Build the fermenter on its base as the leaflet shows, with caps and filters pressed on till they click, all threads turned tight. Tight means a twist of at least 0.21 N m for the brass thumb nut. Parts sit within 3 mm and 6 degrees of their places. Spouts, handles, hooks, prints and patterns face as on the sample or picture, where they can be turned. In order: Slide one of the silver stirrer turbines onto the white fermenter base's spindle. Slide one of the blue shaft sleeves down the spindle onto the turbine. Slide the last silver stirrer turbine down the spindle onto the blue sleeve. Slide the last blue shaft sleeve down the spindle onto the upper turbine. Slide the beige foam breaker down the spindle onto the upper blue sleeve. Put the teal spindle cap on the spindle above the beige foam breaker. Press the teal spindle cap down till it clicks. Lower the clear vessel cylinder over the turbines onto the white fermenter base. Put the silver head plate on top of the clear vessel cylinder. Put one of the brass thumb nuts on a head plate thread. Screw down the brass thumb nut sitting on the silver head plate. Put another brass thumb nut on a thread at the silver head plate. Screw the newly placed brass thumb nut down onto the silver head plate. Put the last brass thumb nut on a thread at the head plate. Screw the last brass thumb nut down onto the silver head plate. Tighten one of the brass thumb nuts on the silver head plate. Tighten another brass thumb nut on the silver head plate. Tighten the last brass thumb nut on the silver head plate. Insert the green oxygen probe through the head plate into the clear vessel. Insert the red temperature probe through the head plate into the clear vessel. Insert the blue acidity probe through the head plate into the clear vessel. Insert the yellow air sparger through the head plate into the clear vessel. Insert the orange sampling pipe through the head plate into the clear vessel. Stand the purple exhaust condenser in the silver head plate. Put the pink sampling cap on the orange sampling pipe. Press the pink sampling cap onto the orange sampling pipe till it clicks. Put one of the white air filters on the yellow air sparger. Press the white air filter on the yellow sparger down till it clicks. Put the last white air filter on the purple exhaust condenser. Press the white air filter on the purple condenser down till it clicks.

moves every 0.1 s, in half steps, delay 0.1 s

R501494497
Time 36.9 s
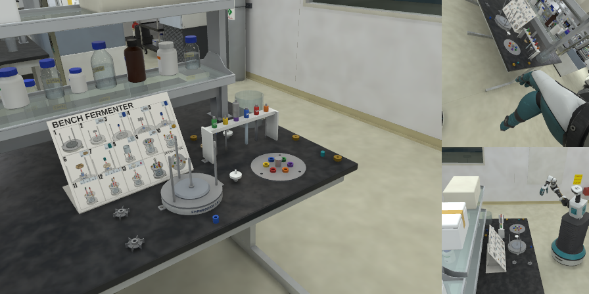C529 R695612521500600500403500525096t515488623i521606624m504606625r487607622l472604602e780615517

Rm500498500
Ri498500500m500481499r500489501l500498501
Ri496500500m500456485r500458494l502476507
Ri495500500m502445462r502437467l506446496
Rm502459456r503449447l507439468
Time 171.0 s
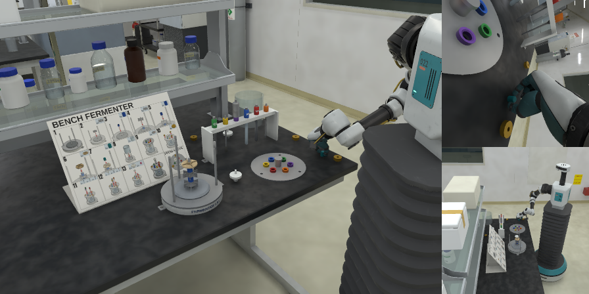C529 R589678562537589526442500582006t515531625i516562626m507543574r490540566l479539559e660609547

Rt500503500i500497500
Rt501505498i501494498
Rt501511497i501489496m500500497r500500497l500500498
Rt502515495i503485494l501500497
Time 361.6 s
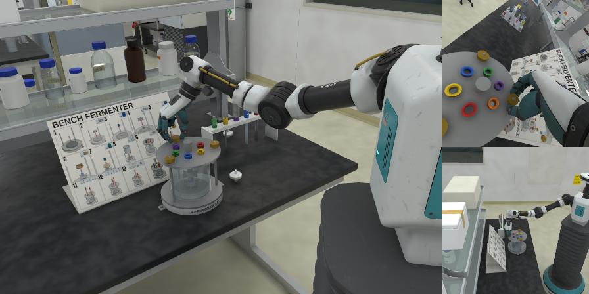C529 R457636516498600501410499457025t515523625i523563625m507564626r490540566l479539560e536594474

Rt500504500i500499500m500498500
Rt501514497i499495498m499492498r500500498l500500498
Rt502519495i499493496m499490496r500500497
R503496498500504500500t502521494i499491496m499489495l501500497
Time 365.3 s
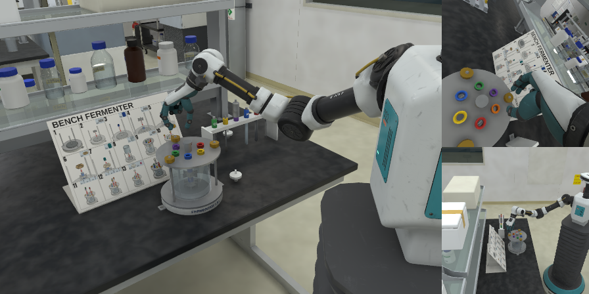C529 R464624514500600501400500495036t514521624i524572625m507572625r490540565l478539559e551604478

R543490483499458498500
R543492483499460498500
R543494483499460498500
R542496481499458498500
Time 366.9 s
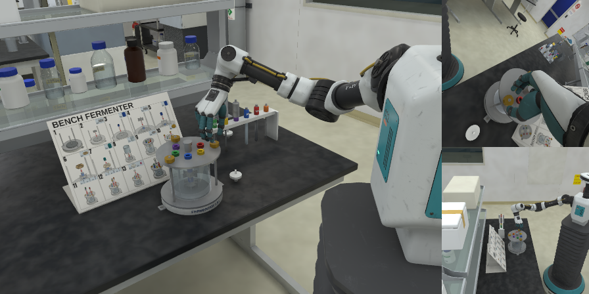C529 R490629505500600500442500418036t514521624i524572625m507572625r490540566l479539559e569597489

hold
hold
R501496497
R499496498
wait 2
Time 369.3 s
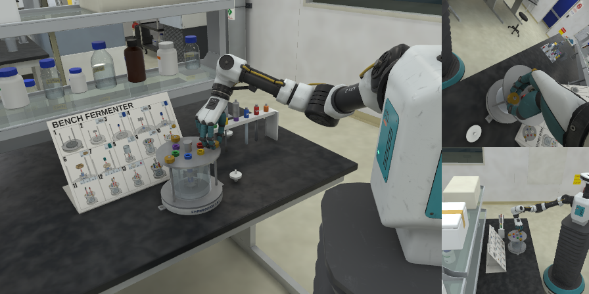C529 R490636505500600500443500418024t515526625i524565626m506566626r490540566l479539559e568600487

Rt501510497i499495498m500495497r500500499l500500499
Rt502522493i498490496m500490495r500500497l500500497
Rt503529489i498486495m499486494
Rm499487495r500500497
R501494497500508500500i498486496m499487495r500500497l501501498
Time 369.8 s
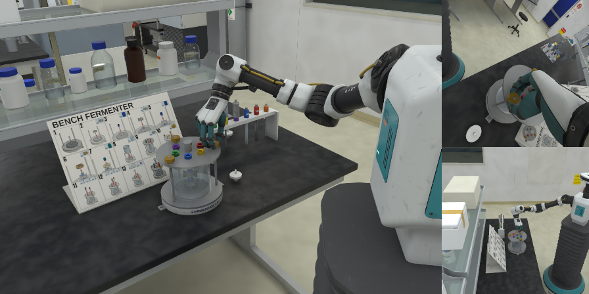C529 R490636505500600500443500418021t514529623i524564625m506565625r490540563l479540557e568600487

R501494497500522500500l501501498
R501496497500534500500r500500497l501501498
R502496499500538500500r500500497l500500498
R502496499500538500500
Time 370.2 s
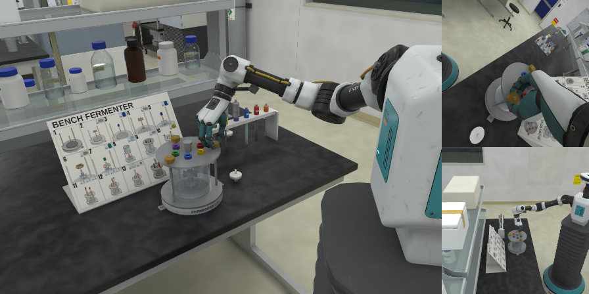C529 R490636505500600500428500430020t514529623i524565625m506565625r490540559l479541554e576598489

R501496497500538500500i497485495r500501497l500500498
R501496497501538502500
R502496499503538501500
R502496499502538499500r499501499l500501499
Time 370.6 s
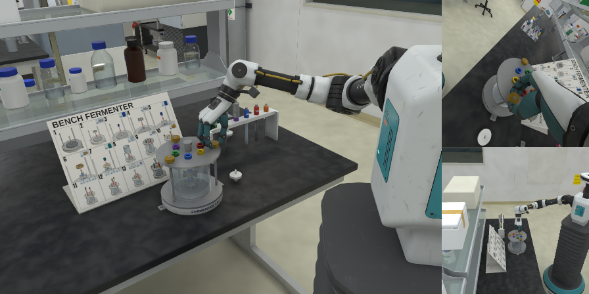C529 R490636505500600500413500451020t514529623i524565625m506565625r490541557l479541552e585593493

R500496500500538500500
R500496500500538500500
R502496499500538500500r500502499
R502496499502538499500
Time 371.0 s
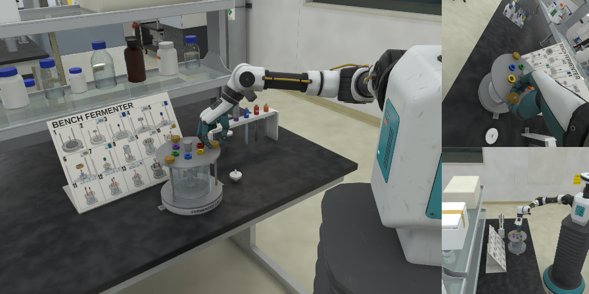C529 R490636505500600500403500475020t515529623i524565625m506565625r490542556l478542551e591588495

R500496500502538499500
R500496500500538500500
R500494500500538500500
R500494500500540500500
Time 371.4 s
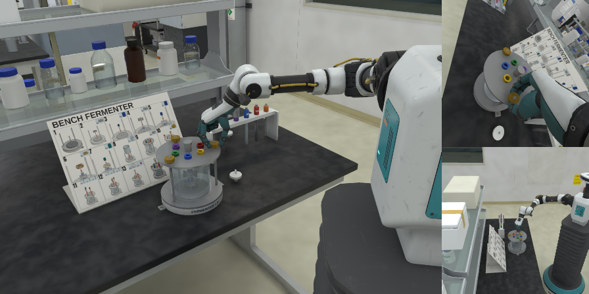C529 R490636505500600499400500501020t514529623i524565625m506565625r490543556l478542551e594585495

R500494500502540499500
R500494500502540499500
R500494500502538499500
R501494502500538500500t506526491
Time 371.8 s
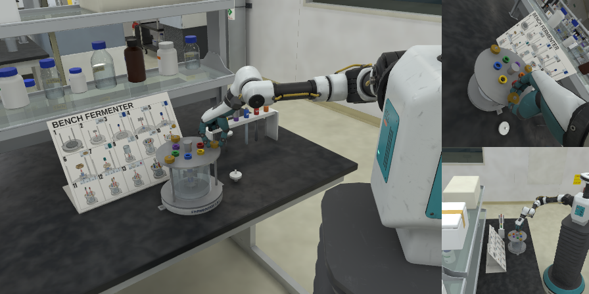C529 R490636505500600500404500527020t513529623i524564625m506565625r490543556l478542551e594591493

R503496501500538500500
R503496501502540499500
R503496501502540499500
R501496502501540497500
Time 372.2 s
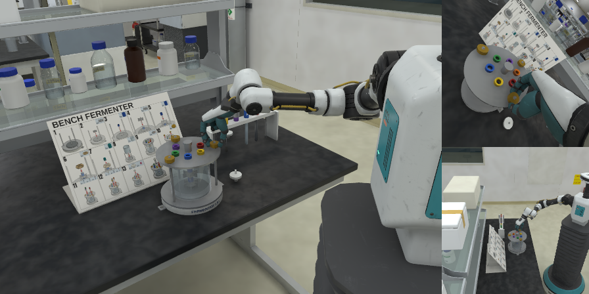C529 R490636505499600500412499548020t513529624i524564625m506565625r490543556l478542551e593599489

R501496502501540497500
R503496501501540497500t508527490
R504496502502540499500
R504496502502540499500
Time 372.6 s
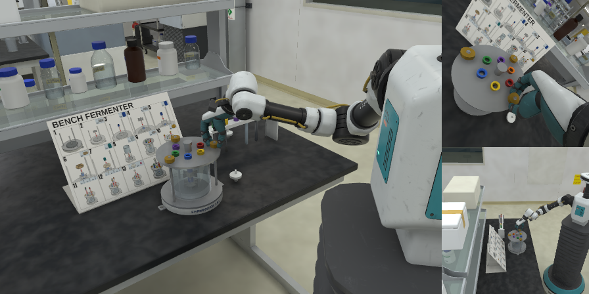C529 R489636504499600500430500571020t514529624i524562625m506565625r490543556l478542551e583615478

R507496503501540497500
R507496503501534497500
R507496503501526497500m500486494
R508496502501518497500
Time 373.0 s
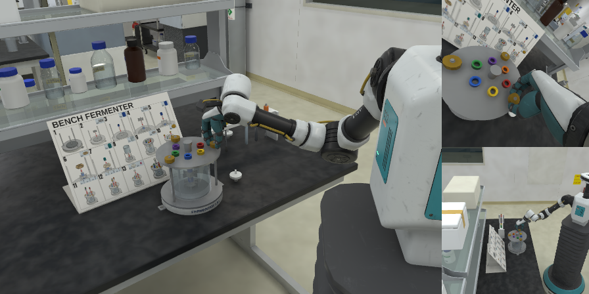C529 R489636505499600500445500584019t514529624i524562625m506565625r490543556l478542551e576621472

R508496502501516497500
R508496502501516497500
R507496500501514497500
R507496500501512497500t509527490i498489496m498485494
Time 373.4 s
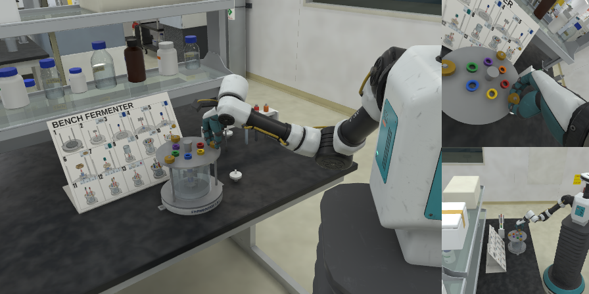C529 R489636505499600500455500589019t513529624i524561625m508566625r490543556l478542551e572624467

hold
hold
hold
R503496498500500500500
hold
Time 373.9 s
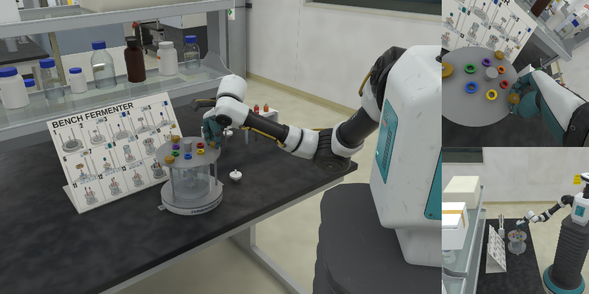C529 R489636505499600500457500590019t513529624i525561625m507566625r490543556l478542551e571624467

R503496498t510527489
hold
Rt506517495i498494498m499490497
Rt501503500i500499500m500498500
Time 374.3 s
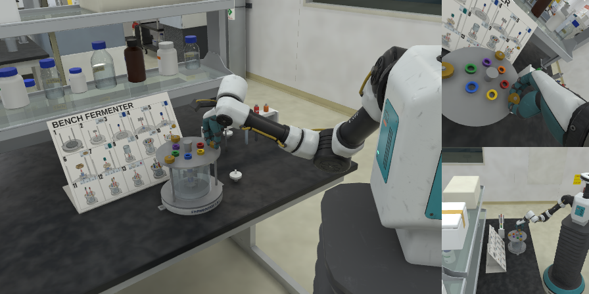C529 R489636505499600500456500590019t514529624i524561625m506566626r490543556l478542551e571624466

Rt499498500i500502500m500502500
Rt500496500i500504500m500504500
Rt500493500i500509500m500508500r500499501l500499501
Rt501493500i499510500m500506500r500499502l500499504
Rt501496500m500503499r500498506l500499503
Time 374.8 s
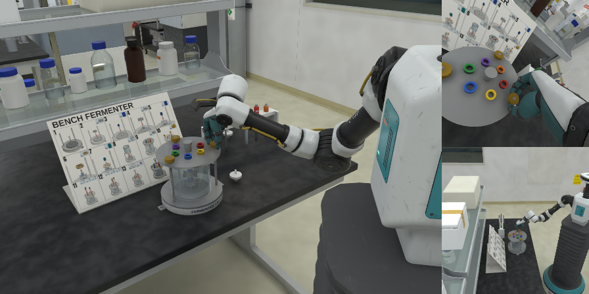C529 R489636505499600500457500590032t514523624i525568625m507572626r490542556l478541552e570624466

Ri499503500m500500499r500499504l501499505
R501496497500488500500m500499500r500499506l501499504
R503496501502454499500r500499505l501499504
R507498503502422499500
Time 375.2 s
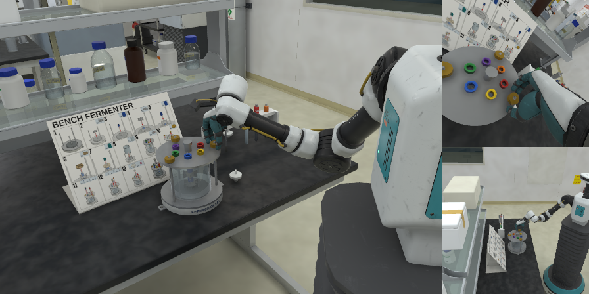C529 R489636505499600500452500588037t514521624i524573625m507573625r490541563l479539557e575622470

R505498501500406500500r500500502
R505496497498404501500l500500501
R500494493498408501500
R498494492498412501500
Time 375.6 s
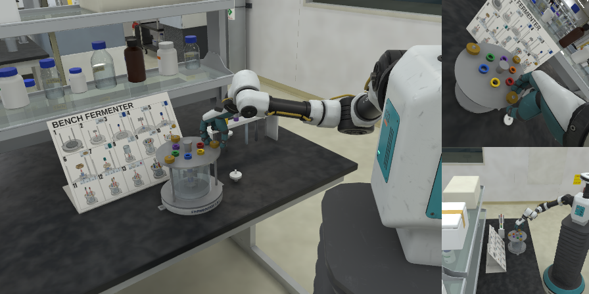C529 R491636506500600501410500543037t515520624i524573625m507573625r490540566l479539559e594595491

R495496496498418501500
R496496500500426500500
R496496500500430500500
R499496498500426500500
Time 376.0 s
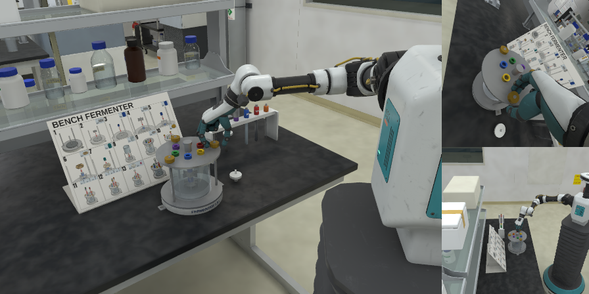C529 R490636505501600501401501490037t515520624i524573625m507573625r490540566l479539560e592586495

R501498497498422501500
R500498496498416501500
R498498497500408500500
R499496494501414502500
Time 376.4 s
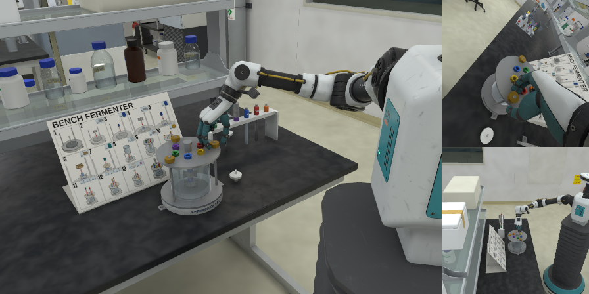C529 R490636505500600500420500440037t515521624i524573625m507573625r490540566l479539560e577598490

R499496494500448500500
R502496496502482499500
hold
hold
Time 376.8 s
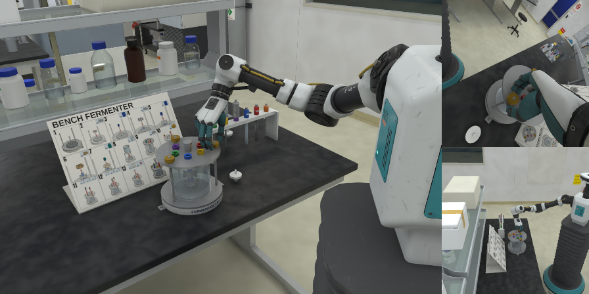C529 R490636505500600500443499418037t515521624i524573625m507573625r490540566l479539560e569600487

hold
hold
Rt500504500i500496500m500495500
hold
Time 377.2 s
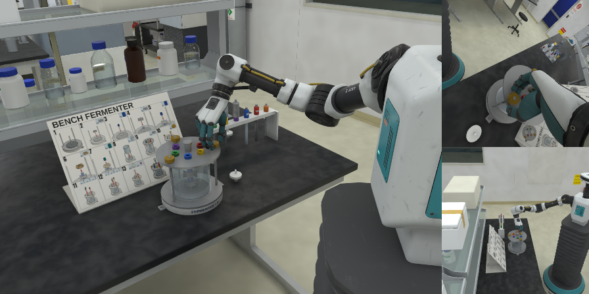C529 R490636505500600500443500418036t515521624i524572625m507572626r490540566l479539560e569600487

Rt500504500i500496500m500495499
Rt500503500i500496500m500494499
Rt500503500i500496500m500495500
Rt500503500i500496500m500501500
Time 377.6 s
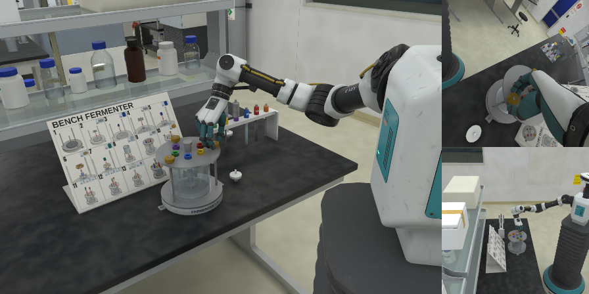C529 R490636505500600500443500418026t515525624i524567625m507566625r490540566l479539560e569600487

Rt500501500i500496500
Rt500499500i500496500
Rt501508498i499497499m500495499l500500499
Rt502518495i499493497m499490497r500500497l501500497
R502498499500506500500i499493497m499490497
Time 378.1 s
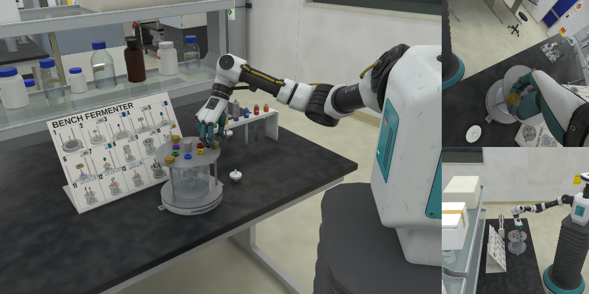C529 R490636505500600500443500418023t515527624i524565625m506566625r490540565l479539559e569600487

R502496499500518500500t502519494i499491497m499490496r500500497
R502496499500530500500t502519494i498490497r500500497l501500498
R502496499500536500500t503522493i498489497m500489496l501500498
R501496497500540500500t505524492i498488496m500487495r500500497l500500498
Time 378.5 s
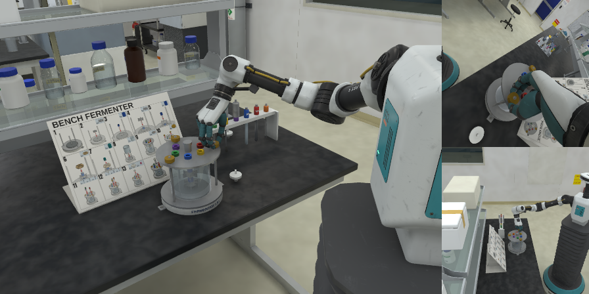C529 R490636505500600500430500429021t512529623i524564625m506565625r490540561l479539556e575599489

R502496499500540500500t506526490i498487496m500486494r500500497l500500498
R500496500500538500500t508527490l500500498
R500496500501538502500m499485494r500501497l500501498
R498496501503540501500t509526491i498489497l500501498
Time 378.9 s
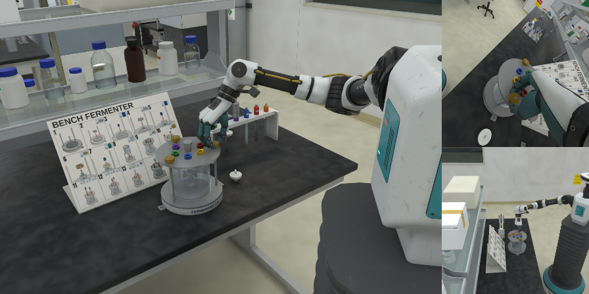C529 R490636504500600499414500449019t512530623i524562624m507566625r490540558l479540553e584594492

R499496503502540499500
R498496504500540500500t509525491i498491497m498483493r499501499l500501499
R499496505500540500500
R499496505503536501500
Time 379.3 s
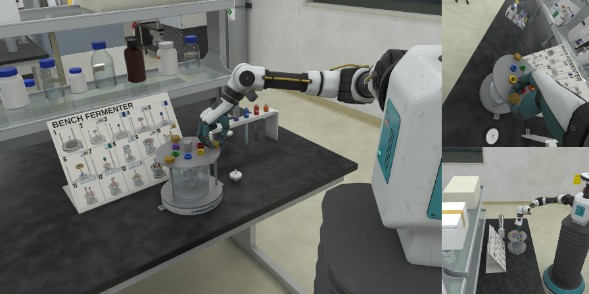C529 R490636504500600499404500473018t511530623i524561624m507567625r490542557l478541551e591588495

R499496505503528501500t511525491i497492497m499482492r500502499l500501499
R497496507502520499500
R497496507500516500500
R498496508502516499500t512525491
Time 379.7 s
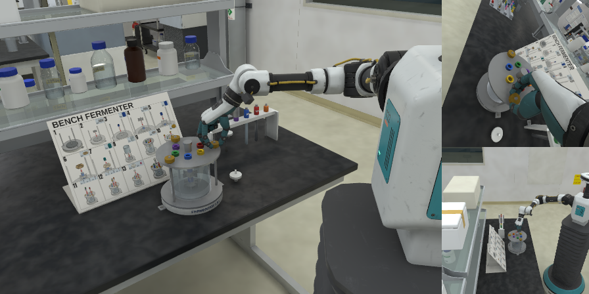C529 R490636504500600499401500487019t511530623i524560624m508567625r490543556l478542550e593585495

R500496507503516501500
R500496507502516499500t513525490m497481492
R499498498500496500500
hold
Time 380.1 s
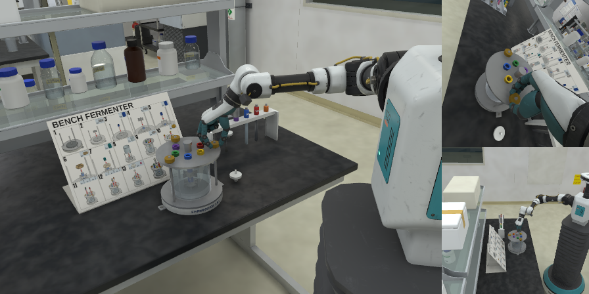C529 R490636504500600499400500492019t512530623i523560624m507567625r490543556l478542550e593584496

hold
Rt513526490
hold
R498498504t506513497i499496499m500490497
R498498508t499500500i500501500m500499500
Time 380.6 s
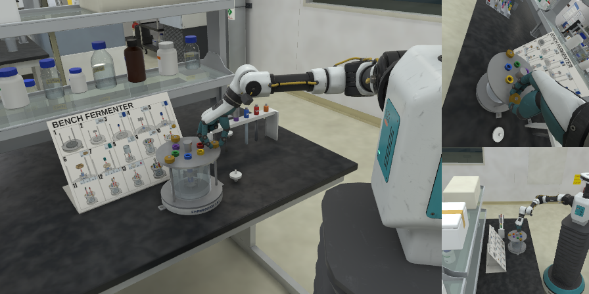C529 R490636504500600499401499488019t513530623i523560624m506567625r490543556l478542550e593585495

R499498510t499498500i500502500m500502500
R498498508t500497500i500504500m499504500
Rt501494499i500507500m500506499r500499502l500499501
Rt502493500i500509500r500496504l501498505
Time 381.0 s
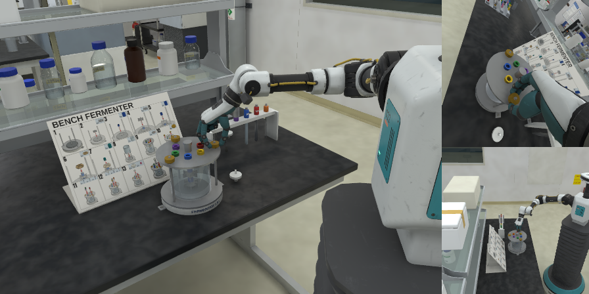C529 R490636505500600499401500489026t513526624i524565625m506570626r490543556l478542550e593586495

R500488500t502495501i500508501m500502500r500499505l500499504
R501468497t501498501i500504501r500499503l501498504
R491452501499502503500i500500501r500501504l501499504
R475444508499508505500i500499500l501499504
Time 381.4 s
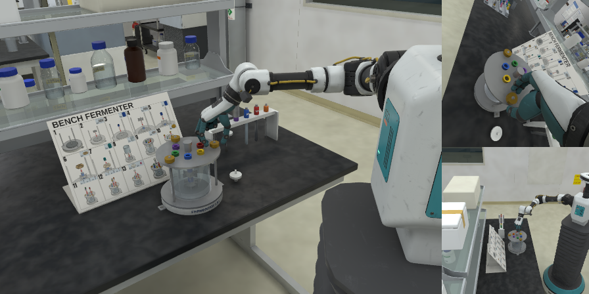C529 R490632505500600499401500490037t514521624i524574626m506573625r490541561l478539555e593580497

R455452518498516508500r500501503
R439470523497522507500r500500502l500500502
R428486525498524504500
R417496525500526500500r500499501
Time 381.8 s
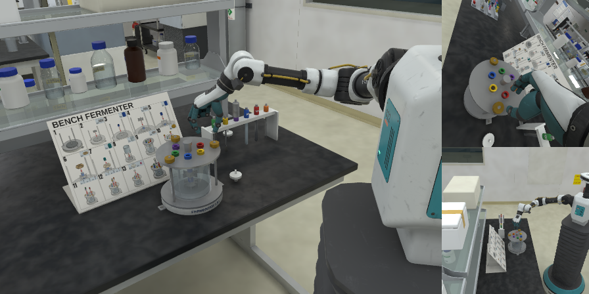C529 R480625510495600498400495501037t514521624i524572625m506573625r490541564l479539559e579599490

R411502526502528496500r500499501
R415508521502528492500
R428514516504524491500
R448518511505518492500
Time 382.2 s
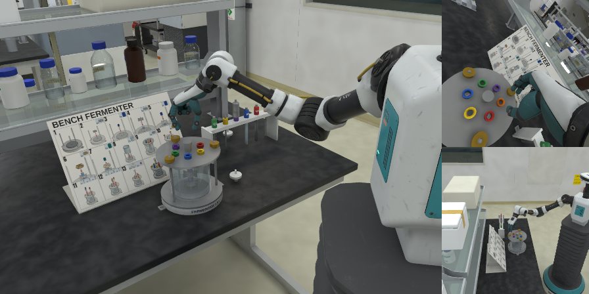C529 R464626515497600498402498519037t514521624i524573625m506573625r490540566l479539560e551608475

R467520508504512495500
R487512506
hold
R503498498502500499500
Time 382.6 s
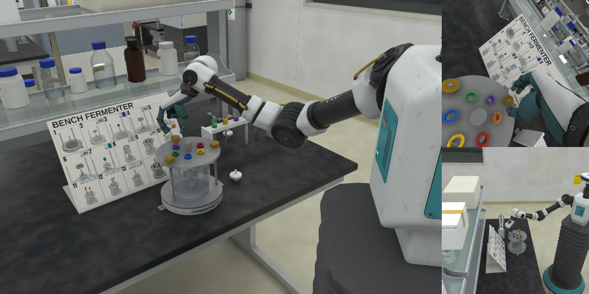C529 R457629517500600499403500526037t514521624i524573625m506573625r490540566l479539560e544607471

hold
hold
R501502495
R502510496
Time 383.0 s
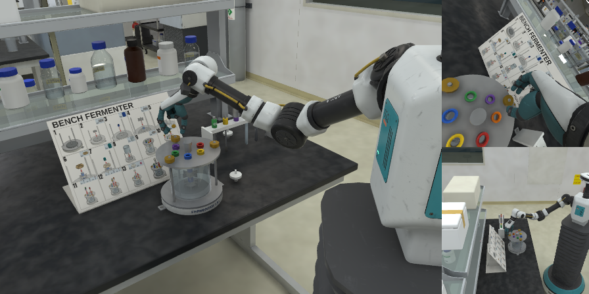C529 R457629517501600500403501526037t514521624i524573625m506573625r490540566l479539560e544607471

R504516495
R503518498
R502518496
R502516496
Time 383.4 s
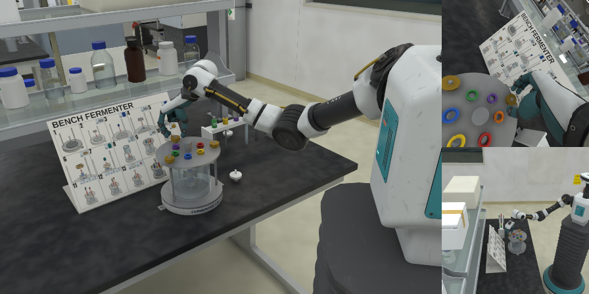C529 R458633516501600500403501526037t514521624i524573625m506573625r490540566l479539560e545609470

R502510496
R502502499
hold
hold
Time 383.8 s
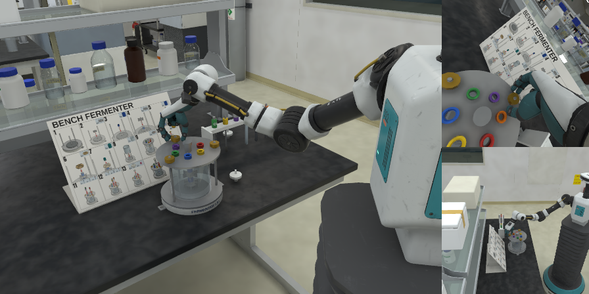C529 R458636516501600500403501526037t514521624i524573625m506573625r490540566l479539560e545609470

hold
Rt501505500i500495500m500495500
hold
Ri500495500m500495500
Rt500504500i500494500m500495500
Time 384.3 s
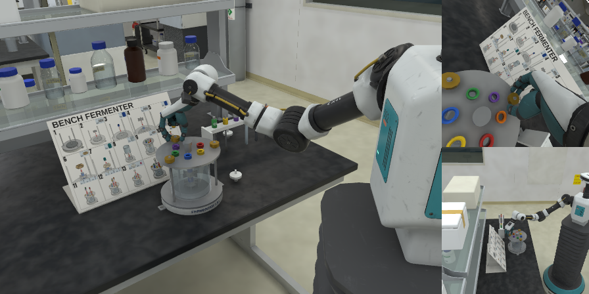C529 R458636516501600500403501526027t515525624i524568626m506568625r490540566l479539560e545609470

Rt500504500i500495500m500495500
Ri500494500m500498500
Ri500498499m500498499
Rt501514496i499493498m500493497r500500499l500500498
Rt502524492i498489496m500488495r500500497l501500497
Rt503529489i497486495m499486494
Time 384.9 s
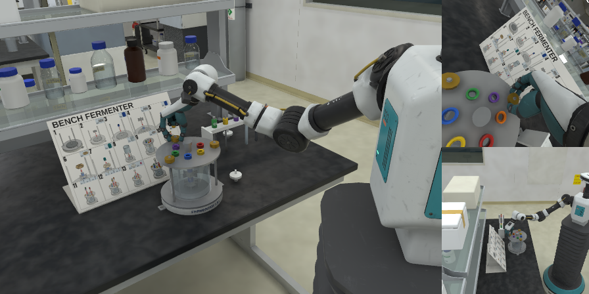C529 R458636516501600500403501526021t516528624i524563625m506565625r490540565l479539559e545609470

R502496496501504502500r500500497l501501497
R502496496501516502500i498485495m499485494r500500497
R502496499500528500500l500500498
R502496499500534500500r500500497l500500498
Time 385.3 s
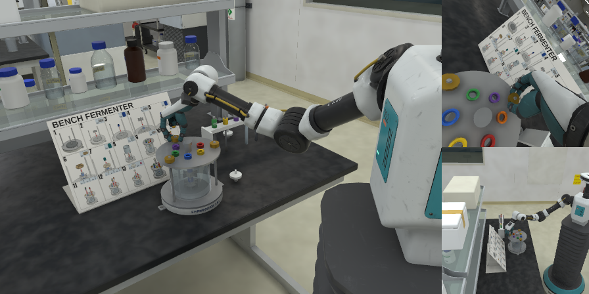C529 R458636516500600500405500532019t515530624i524563625m505565625r490540561l479540555e545611469

R501496497500536500500
R503496498500536500500t504528489r500501497l500501498
R503496498502536499500
R504496500502536499500m500483493l500501498
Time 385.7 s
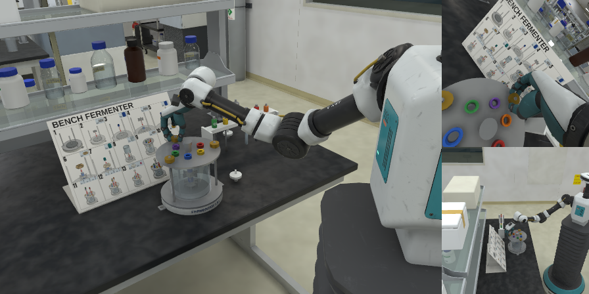C529 R457636516500600500416500554019t511530624i525561625m506566626r490541558l479540553e543613465

R504496500502536499500t509528490i497488496r499501498
R505496501500536500500
R505496501500534500500t513528489m498481492r499501499l500501499
R505496501499526498500
